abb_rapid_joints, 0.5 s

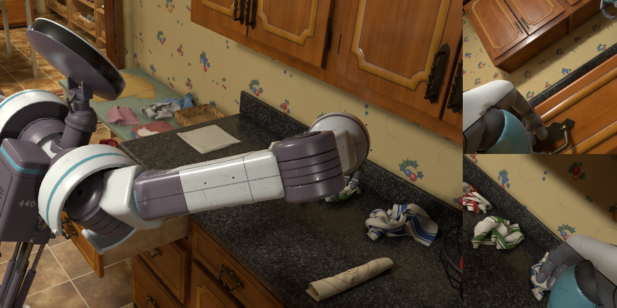R joints -21 128 38 104 92 -38 35, 772 -299 1137, 1 1 -100, 97 25 1, 59, tips 21 18 154, 30 98 154, 6 98 155. L joints 23 83 -110 120 -99 -104 141, 154 418 783, 76 -2 -65, -65 2 -76, 21, tips 21 -37 153, 30 -78 155, 6 -79 154. Torso joints 477. Base. Camera -345 -1147 1957, 56 68 -47, 79 -60 6
T_ROB_R: MoveAbsJ [-21.4,128.2,37.6,104.3,91.6,-37.5,35.0], vmax, fine, tool0;
T_ROB_R: g_MoveTo 59.3;
T_ROB_R: Set_thumb [21.4,18.4,153.7];
T_ROB_R: Set_index [30.0,97.8,154.5];
T_ROB_R: Set_middle [5.5,98.4,154.8];
T_ROB_L: MoveAbsJ [23.1,82.7,-109.9,120.1,-99.4,-103.7,141.1], vmax, fine, tool0;
T_ROB_L: g_MoveTo 20.9;
T_ROB_L: Set_thumb [21.5,-37.4,152.7];
T_ROB_L: Set_index [29.8,-78.4,154.5];
T_ROB_L: Set_middle [6.3,-78.9,154.1];
Set_torso [476.9];
Set_base [0.0,0.0,0.0];

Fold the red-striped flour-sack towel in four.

T_ROB_R: g_MoveTo 59.5;
T_ROB_R: Set_thumb [21.4,18.1,153.7];
T_ROB_R: Set_index [30.0,97.2,154.5];
T_ROB_R: Set_middle [6.3,98.4,154.8];
T_ROB_L: MoveAbsJ [22.4,83.0,-110.2,120.3,-100.2,-104.5,140.8], vmax, fine, tool0;
T_ROB_L: g_MoveTo 29.3;
T_ROB_L: Set_thumb [21.5,-33.4,153.2];
T_ROB_L: Set_index [29.8,-82.3,154.5];
T_ROB_L: Set_middle [6.3,-82.5,154.6];
Set_base [0.1,0.0,0.0];
